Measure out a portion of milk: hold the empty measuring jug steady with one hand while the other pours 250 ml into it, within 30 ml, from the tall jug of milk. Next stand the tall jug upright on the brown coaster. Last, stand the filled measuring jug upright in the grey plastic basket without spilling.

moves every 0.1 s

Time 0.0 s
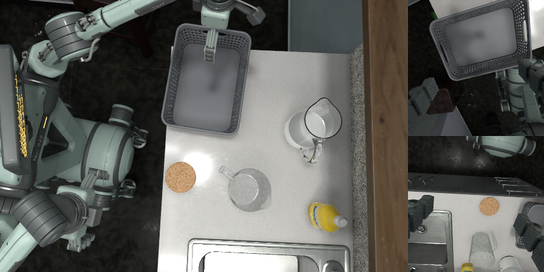C582 R446681239500600500522500597116e388659190 L512680335500600500478500403116e438660325

hold
R502501501501502499500
R504501502504504498500
R508502504507507496500
R512504506509510494500
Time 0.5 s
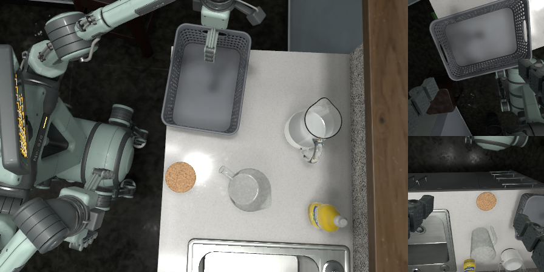C582 R448681240505600507530492595116e388660188 L512680335500600500478500403116e438660325

R514505507511511493500
R514505508512512493500
R514505507512512493500
R514505507512512492500
R514504508511512492500e501516481
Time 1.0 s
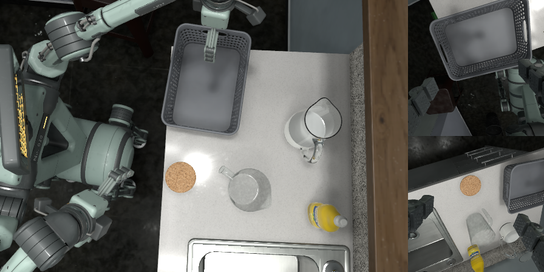C582 R456684244523594525548466581116e384665181 L512680335500600500478500403116e438660325

R514504508511512492500e506519480
R515504507512512493500
R515504506512512493500
R514504507512512492500e495512487
R514504507512512492500e498514486
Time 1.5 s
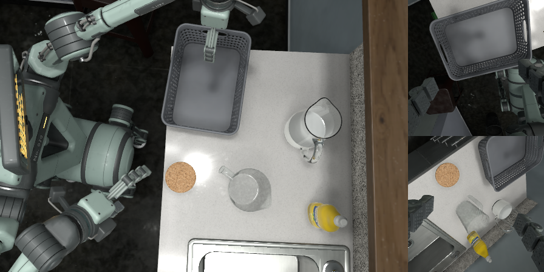C582 R465687248544582537558443558116e384673172 L512680335500600500478500403116e438660325

R514504506511512493500
R514504507511511493500
R514504508511511492500
R514504506512512492500
R514504506512512493500e496506494
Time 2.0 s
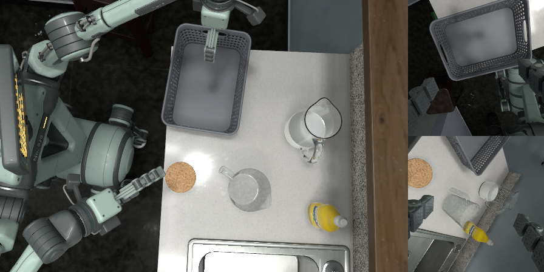C582 R473689252564565541559424529116e380677167 L512680335500600500478500403116e438660325

R514504506512512493500e500507495
R515505507511512493500e500503498
R516505507511512493500e501499501
R517505508512513494500e506499502
R518507508513513495500e510497505
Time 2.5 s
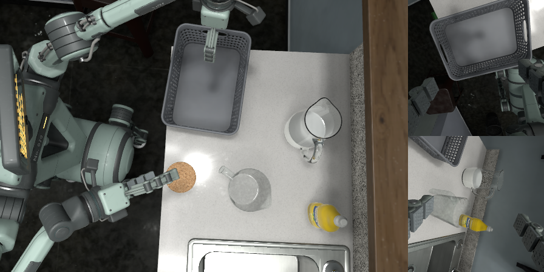C582 R482692256581547535551414497116e382678167 L512680335500600500478500403116e438660325

R521508509513512495500
R522509510513512495500
R524511510513512496500
R527511511514511497500
R529512512515511498500
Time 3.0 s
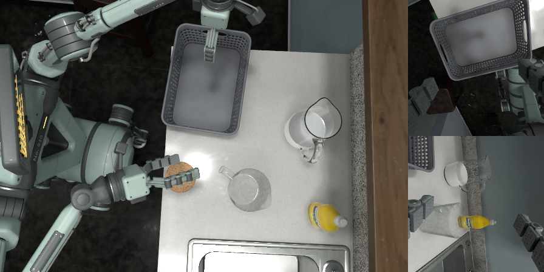C582 R496698261591532526540416465116e392674173 L512680335500600500478500403116e437660325

R530513513515511498500e535501518
R532514513515510499500e537505519
R534516514516509499500e539510520
R536517514516509500500
R538518515516508501500
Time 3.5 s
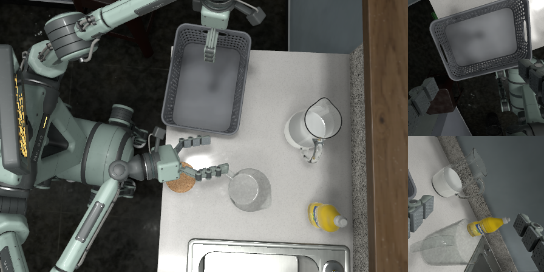C582 R515707269595525517530430435116e413678184 L512680335500600500478500403116e437660325

R540519517517507501500
R541520517517507501500e537524523
R543521517517506502500e532520526
R544522517517505503500e529522526
R544522517517504503500e528527525
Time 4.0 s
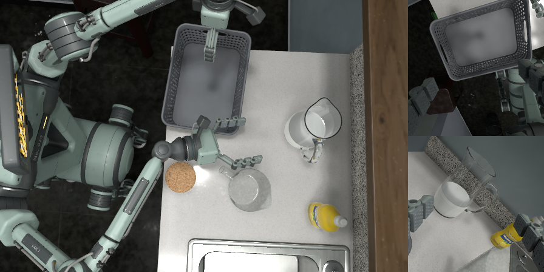C582 R539718279596524514523457413116e433690198 L512680335500600500478500403116e437660325

R544522518517503503500e527530526
R544522518517503504500e524531527
R543522517516503504500e522532529
R536519514514502503500e517527526
R527513510510501502500
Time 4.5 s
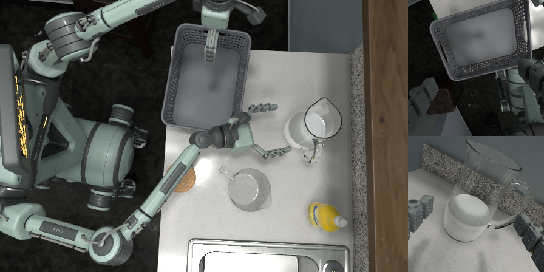C582 R562730288595526516520485403116e447707213 L512680335500600500478500403116e437659325

R516507505506500501500
hold
R501499499
hold
hold
hold
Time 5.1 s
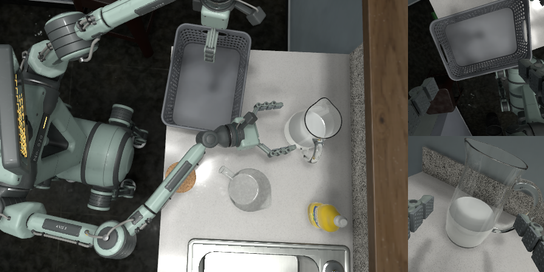C582 R564731289595526517520489403116e448710216 L512680335500600500478500403116e438660325

R507502500
R515504501
R522507503
R527507503
R526507503
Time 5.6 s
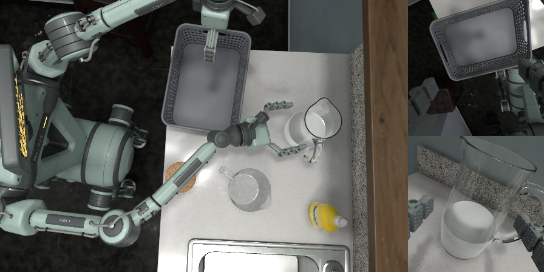C582 R574734290595526517520489403116e450714224 L512680335500600500478500403116e437660325

R524507502
R523506502
R522506502
R519505502
R515504502
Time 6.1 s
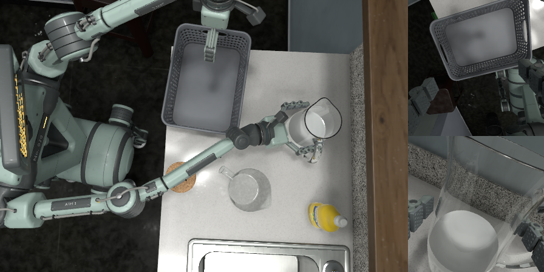C582 R586737291595526517521489403116e452722242 L512680335500600500478500403116e437660325

R509502501500501500500
hold
hold
R500500499500500500460
R500500500500500500460
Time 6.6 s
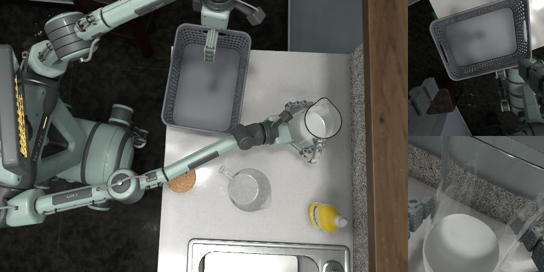C582 R588738291595526517520489403116e451724249 L512680335500600500478500403116e437660325

R500500500500500500460
R500500500
hold
R500500500500500500460
R500500499500500500490
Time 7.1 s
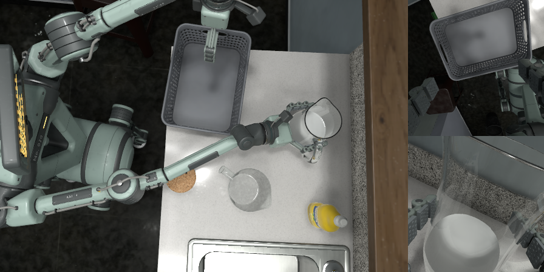C582 R588738291595526517520489403108e451724248 L512680335500600500478500403116e438660325

R500500499500500500490
R500500499500500500490
hold
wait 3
R499494499 L503505497498503500460
R496487498 L507511495496507500460e504504495
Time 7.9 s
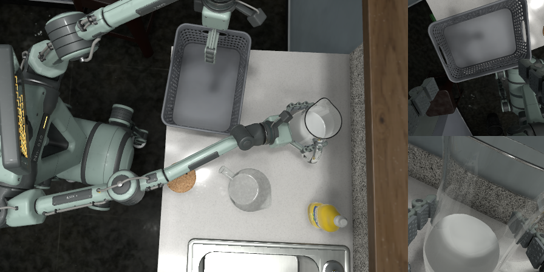C582 R588737291595526517520489403108e451724248 L513682334500600498474498403116e438660325

R492473496 L511518492494511499460e507507492
R488460493500501499500 L512521489492513498500e508507492
R485453485 L512523489491515498460e511509494
R485454478499502499500 L514524489491516498460e512510496
R487457469499503499500 L514525487491515499460e512509499
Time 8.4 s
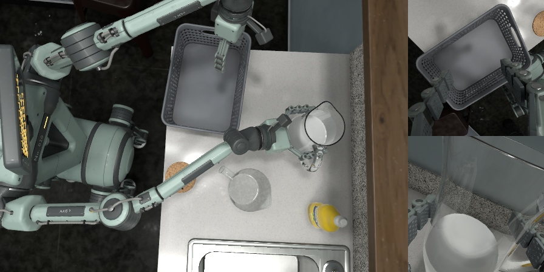C582 R582719283595526514517489402108e450711233 L521695328499598482449484416076e443665322

R488460466500503499500 L512523487491515499460e512509500
R487460465500503499500 L510521487491516498460e512510499
R487461465500503499500 L510521486491516497466e511510501
R487461465500503499500e488478476 L509520485491515498500e510510502
R486461465499503499500e486479477 L507519484491515498500e512513500
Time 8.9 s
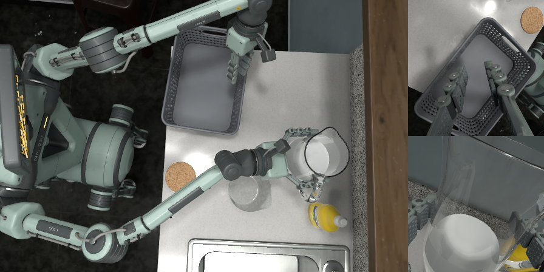C582 R576702263596526508511489401108e445700216 L528708320493594466426472439029e450671323

R484464463499504500500e486481475 L506519483491516497500e511513499
R483468461499504500500e485484474 L505518482492516497500
R482473459497504499500e483486470 L505516482492516497500e511513499
R479480457496504499500e481488468 L504516481491516497500e511514497
R477488457495504499500e479491467 L503516481492516497500e509513499
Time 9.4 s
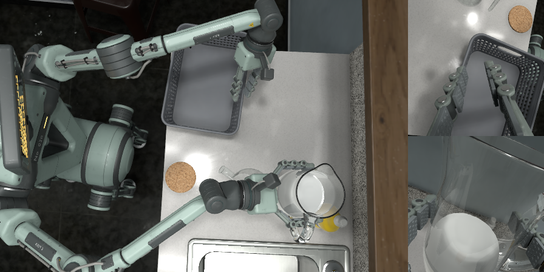C582 R566692241597526499503485401108e436692200 L531718310485588455410469470029e457678322

R476494457495505499500e478493467 L501514480492516496500e508512499
R476500459494505500500e478496468 L500513479491515496500e508513495
R476504460493504500500e478499469 L500513479491515496500e509514494
R475509460493504500500e477501469 L499512478492516496500
R475511462493504500500e478503472 L497510476492516496500
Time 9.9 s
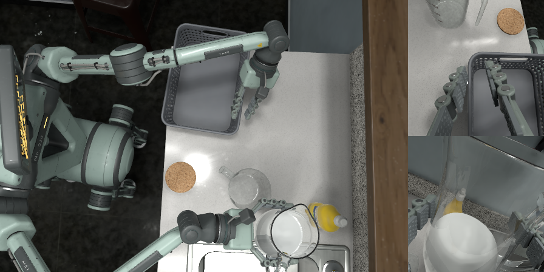C582 R553698218596525488495473404108e423691182 L531726297475581447404473504029e462686320

R477509466493504500500e480504476 L496510476492515495500e506513491
R480506471494503500500e482504480 L496509476492515495500
R485503479496502500500e487502486 L495508475492515495500
R491499487497502500500e492500493 L493508475491515495500
R495496495e496499498 L492507474492516495500
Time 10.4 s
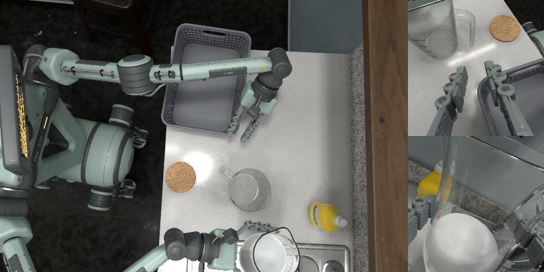C582 R545703205595525481490466406108e415694172 L528731283466575444408485536029e464692316

Re498498500 L492506473492516495500
L491505472492515495500
L491505474492514495500
R498495501498500500500 L493503480494511496500
L495501487496507497500
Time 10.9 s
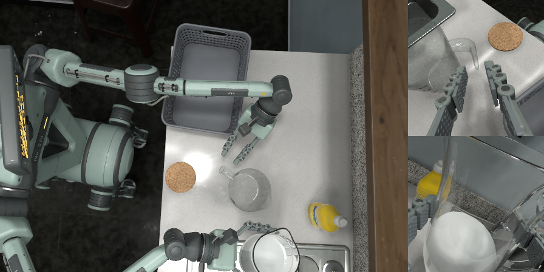C582 R545703205595524481490466407108e414694172 L524734269457571444420498560029e466699312

L496500494497504498500
hold
hold
R498496501
hold
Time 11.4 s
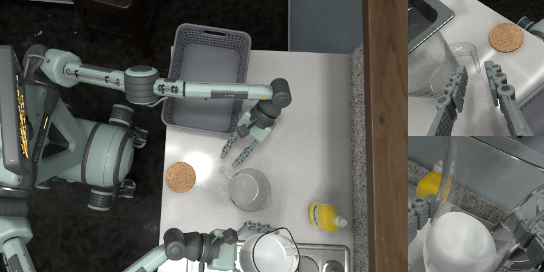C582 R545703205595524481490466407108e414694172 L524735268456570444421500562029e466699312

hold
R497495501 L499498501
R497494501
L498498501
hold
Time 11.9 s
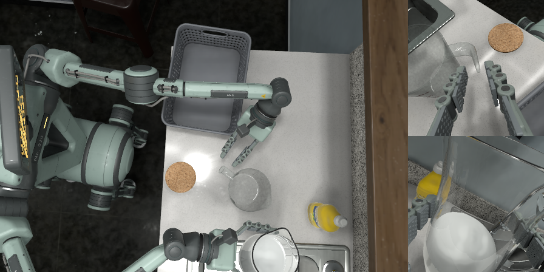C582 R544702205595524481490466407108e414694172 L524734269456570444421500561029e466699312

hold
R497497501 L498500500
R496498502497500501500 L496504497
R495500501495500501500 L493508493e493498484
R492504502493500501500 L490512489
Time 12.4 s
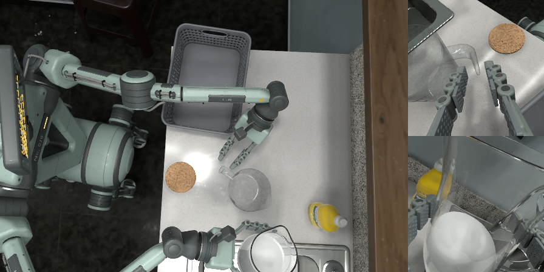C582 R543704206595524480490461408108e414694172 L522737266456570444421500561029e464698308

R489508502490500501500 L489515487501500500500
R486510503487500501500 L489516487
R485512503485500502500 L489515488
R485514503485500502500e496497498 L491512490
R485514503485500502500e496496499 L492509492500500500471
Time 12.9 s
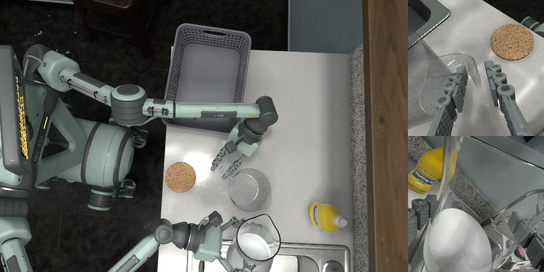C582 R536712207594520474491440421108e412694170 L517746260456571444421500561029e458696298

R486512503486500502500e497497499 L495505496
R489509503488500502500e498498500 L498501499
R492505502491499501500e499498501
R495502502494500501500e500498501
R497498501e500497501
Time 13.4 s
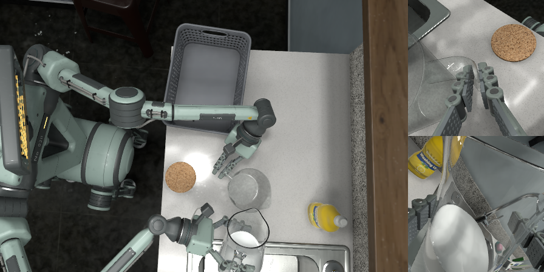C582 R532718208594518471493428431108e411694170 L516746259457571444421500561009e458696297

Re500498501
hold
hold
hold
R499498503492500501500
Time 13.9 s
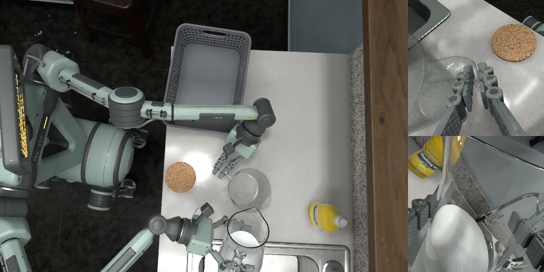C582 R532718208594518471493428431108e411694170 L516746259457571444421501561009e457696297

R499501505486500501500e505493508
R499502506484500501500e506492510
R499501506484500502500e506492510
R499498506484500502500e505491510
R499495506484500502500e504490511
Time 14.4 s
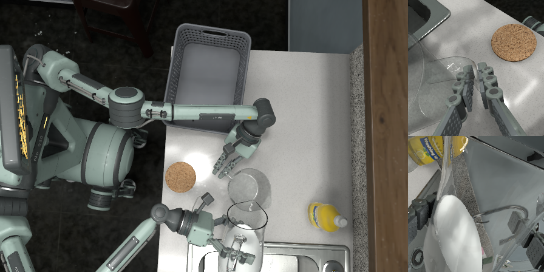C582 R532720211594512467495411455108e415691174 L516746259457571444421501561009e457696297

R499493506484500502500e503490511
R500492506485500502500e503490511
R500492505486500502500e502490509
R499492504488499501500e500491507
R499493502491499501500e500494505
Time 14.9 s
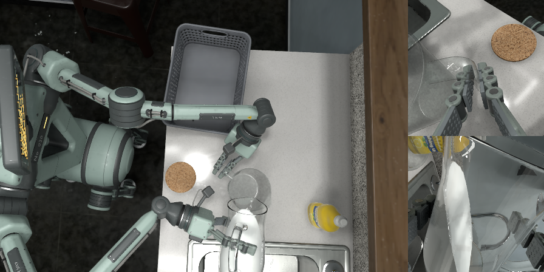C582 R533717214594506465497403477108e417686179 L516746259457571444421501561008e457696297

R499495501494500501500e500496504
R499496501496500501500e500496504
R499495502496500501500e500497503
R499494502496500500500e501497503
R499495502496500500500e500496504
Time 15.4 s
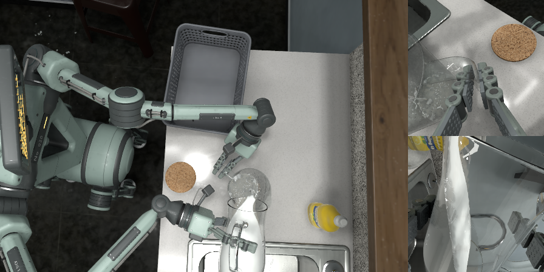C582 R533716214593504465498402482108e417685180 L516746259457571444421501561009e457696297

R499496501496500501500e500496504
R499495501496500501500e500497503
R499494501496500500500e500497503
R499495501496500500500e500497503
R499495501496500501500e500496503
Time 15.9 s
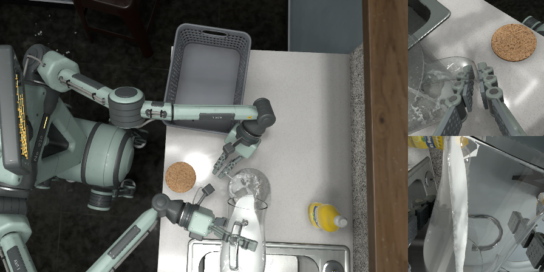C582 R533715214593503465498401486108e417684181 L516746259457571444421501561009e457696297

R499495501496500501500e500496503
R499496502496500501500e500497503
R499496502496500501500e500498503
R499496501496500500500e500497503
R499496501496500500500e500497503
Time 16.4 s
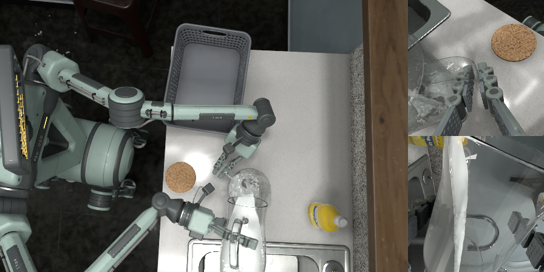C582 R533715215593502464499400491108e417683182 L516746259457571444421501561009e457696297

R499496501e499497502
R499496501497500501500e499497502
R499496501497500501500e499497502
R499496501497500501500e500498502
R499496501497500500500e500498502
